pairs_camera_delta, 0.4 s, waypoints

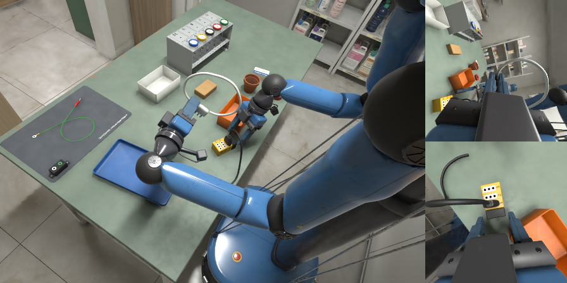R 86 -24 928, -47 67 58, -52 -74 43, 54. L -55 -104 710, 36 -74 57, 50 -36 -79, 8. Base. Camera 1584, 13 -57 -81

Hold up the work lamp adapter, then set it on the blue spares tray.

R: position x=-13 y=+19 z=+16 rotation rx=-0.1 ry=-0.1 rz=+0.2 | L: position x=+0 y=+0 z=+0 grip=-8 | base forward=+0 left=+0 turn_left=+0.0
